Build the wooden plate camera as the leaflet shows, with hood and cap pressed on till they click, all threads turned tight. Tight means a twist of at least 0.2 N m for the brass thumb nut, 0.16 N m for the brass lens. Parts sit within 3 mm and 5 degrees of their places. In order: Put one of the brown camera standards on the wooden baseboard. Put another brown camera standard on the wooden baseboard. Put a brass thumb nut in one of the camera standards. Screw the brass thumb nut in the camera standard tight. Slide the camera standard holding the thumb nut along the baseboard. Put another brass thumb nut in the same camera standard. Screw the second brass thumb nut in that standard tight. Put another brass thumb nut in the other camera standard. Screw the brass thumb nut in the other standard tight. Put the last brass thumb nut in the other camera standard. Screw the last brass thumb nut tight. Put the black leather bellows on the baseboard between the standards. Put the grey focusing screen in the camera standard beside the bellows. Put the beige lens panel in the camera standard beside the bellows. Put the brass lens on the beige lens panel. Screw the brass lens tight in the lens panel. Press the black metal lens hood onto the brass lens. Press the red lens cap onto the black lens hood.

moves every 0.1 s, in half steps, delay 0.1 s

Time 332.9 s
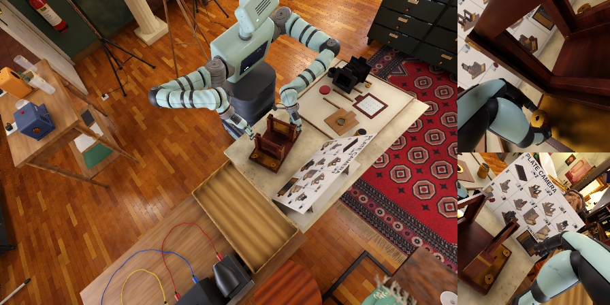C563 R473695362500600500577500436081t513490603i518589604m503590605e385661398 L535747389500600500456500590014t513478604i512439605m505462557e579690461

Lt498490498m500500501
Lt497490498
Lt497490497i503511497
L500498503t496489497i504511497
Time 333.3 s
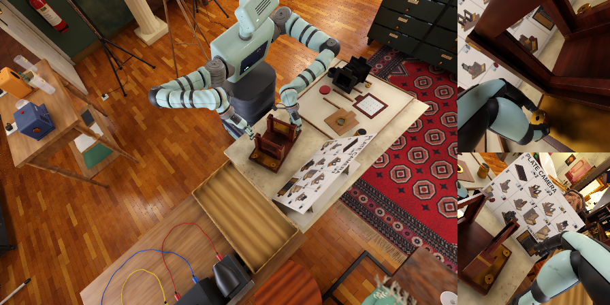C563 R473695362500600500577500436081t513490603i518589604m503590605e385661398 L535747389500600500455500590009t512474604i512442605m506462558e579690461

Lt496488497i505512497
Lt496487498i504512497
Lt497486498i503513497
Li502513497
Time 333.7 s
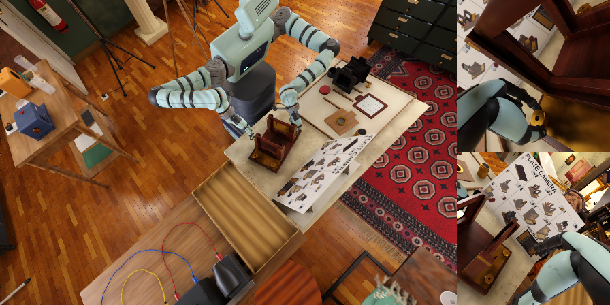C563 R473695362500600500577500436081t513490603i518589604m503590605e385661398 L535747389500600500455500590008t506473604i519444605m506462558e579690461

L500498503t501487498
Lt497498500i503502500
Lt495501500i504499500
Lt496502500i503498500
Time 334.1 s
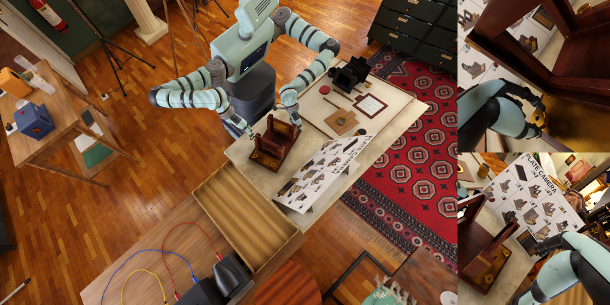C563 R473695362500600500577500436081t513490603i518589604m503590605e385661398 L535747389500600500455500590003t500470604i524447605m506462558e579690461

Lt501505500i499496500
Lt508507500i492493500
Lt514507500i487493500
Lt514505500i488495500
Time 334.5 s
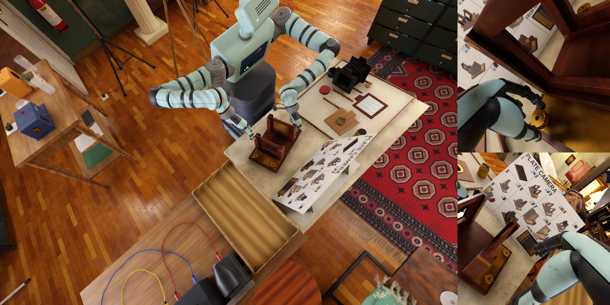C563 R474695362500600500577500436081t513490603i518589604m503590605e385661398 L535747389500600500455500590009t500474605i524443605m506462558e579690461

Lt509499499i493502499
Lt504493498i498508499
Lt501488497i501513498
Lt498489498i501512498
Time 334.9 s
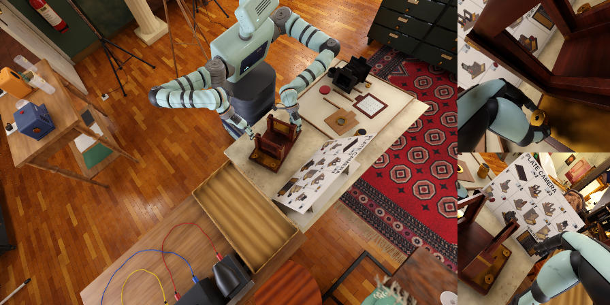C563 R473695362500600500577500436081t513490603i518589604m503590605e385661398 L535747389500600500456500590012t513476604i512441605m506462558e579690461

hold
Lt497490497i502511497
Lt497489497i504511497
Lt496489497i505512497
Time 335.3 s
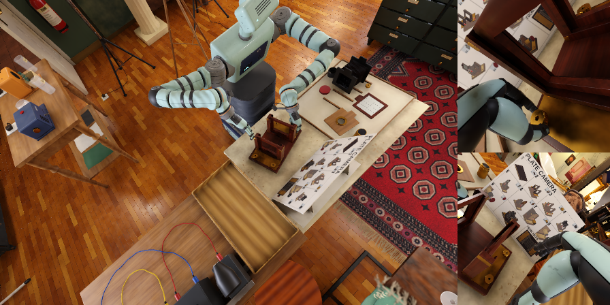C563 R473695362500600500577500436081t513490603i518589604m503590605e385661398 L535747389500600500455500590010t512474604i512442605m506462558e579690461

Lt496488497i505512497
Lt497487498i504513497
Lt498486498
Li501513497
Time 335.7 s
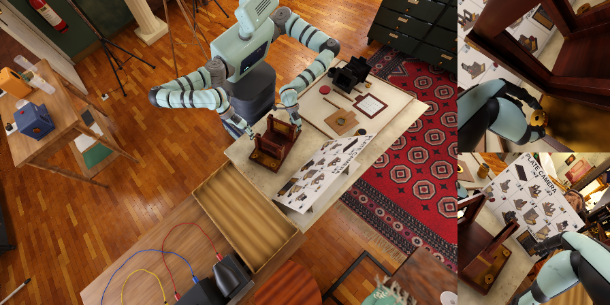C563 R473695362500600500577500436081t513490603i518589604m503590605e385661398 L535747389500600500455500590007t506473604i519444605m506462558e579690461

Lt497497500i503503500
Lt496500500i504501500
Lt496501500i504499500
Lt499503500i501497500
